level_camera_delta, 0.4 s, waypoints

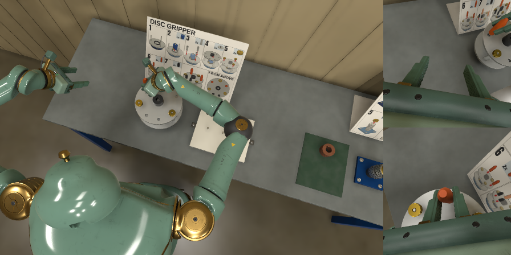R -177 983 474, -52 79 32, 53 0 85, 21. L -414 899 457, 47 76 45, 69 0 -73, 66. Base. Camera 2007, 1 96 28, 100 -1 0

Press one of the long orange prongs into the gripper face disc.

R499511500500500500491 L500500500 B500500500
